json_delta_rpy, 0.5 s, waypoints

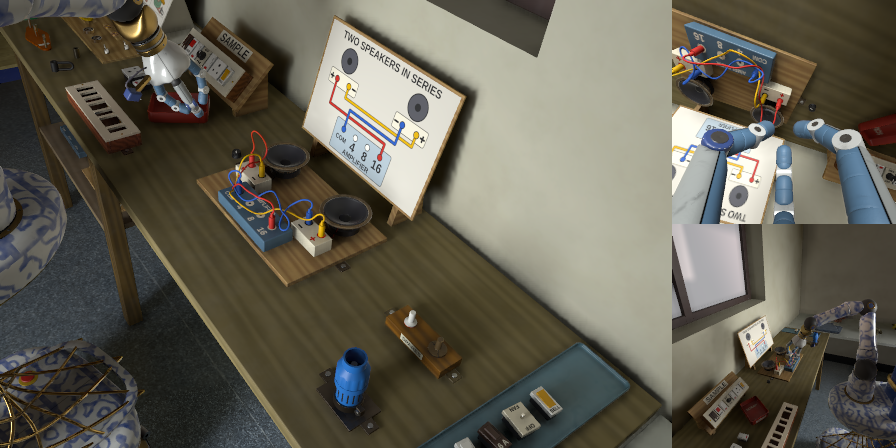R 454 -174 222, 40 -19 -90, 48 88 2, 25, tips 0 -20 146, 17 10 146, -18 10 147. Base. Camera -258 -992 850, 64 41 -65, 59 -80 8

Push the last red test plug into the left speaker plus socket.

{"arm": {"position": {"x": -17.3, "y": 8.0, "z": 3.5}, "rotation": {"roll": 0.4, "pitch": -1.9, "yaw": 0.0}, "grip": 0.18, "thumb": {"thumb_x": 0.0, "thumb_y": 0.3, "thumb_z": 0.2}, "index": {"index_x": -0.2, "index_y": -0.5, "index_z": 0.3}, "middle": {"middle_x": 0.3, "middle_y": -0.3, "middle_z": -0.1}}, "base": {"forward": 0.0, "left": 0.2, "turn_left": 0.0}}
